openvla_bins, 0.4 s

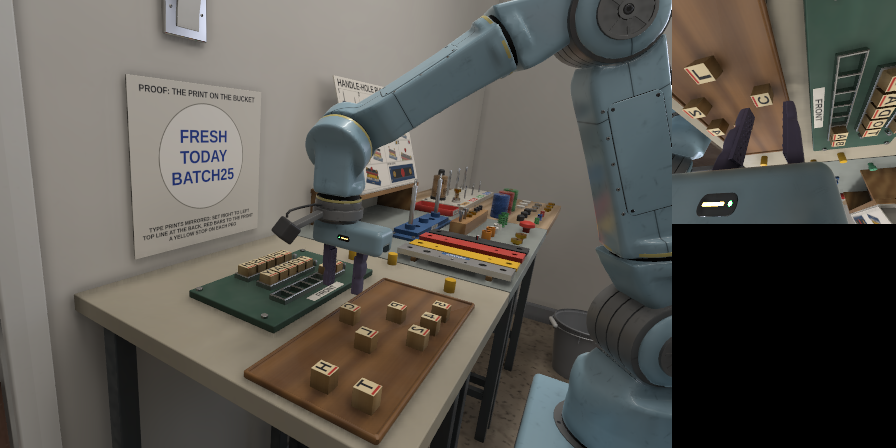R -5 77 592, -8 96 26, -85 -20 49, 35. Camera 291, 8 -96 -25

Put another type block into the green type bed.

138 148 57 128 128 128 125
